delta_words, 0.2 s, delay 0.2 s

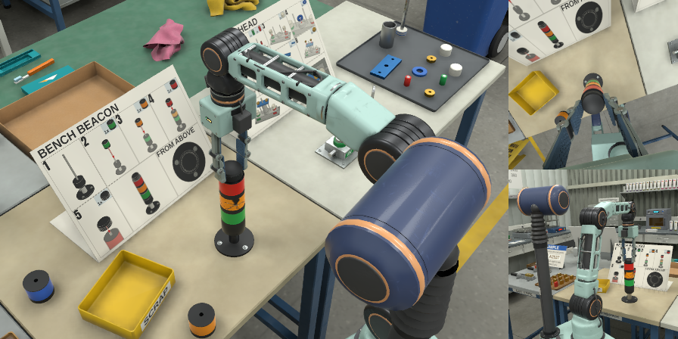R -51 844 856, 0 100 0, 75 0 66, 46. Base. Camera 1100, 0 71 71, 100 0 0

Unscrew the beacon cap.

R right 1 up 4 ccw 4 close 10 B500500500
